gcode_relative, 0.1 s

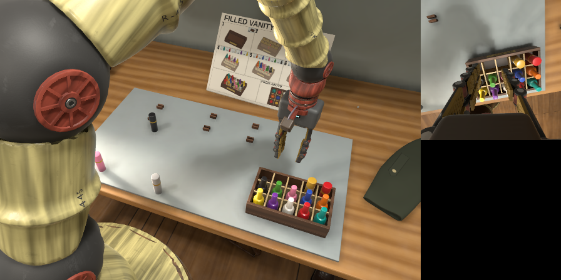R 590 -166 167, 1 0 -100, -7 -100 0, 43. Base. Camera -22 -247 820, 61 32 -72, 45 -89 -1

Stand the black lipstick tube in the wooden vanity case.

G91 G1 X1.5 Y24.4 Z0.0 A-0.2 B0.0 C-3.2 S43.7
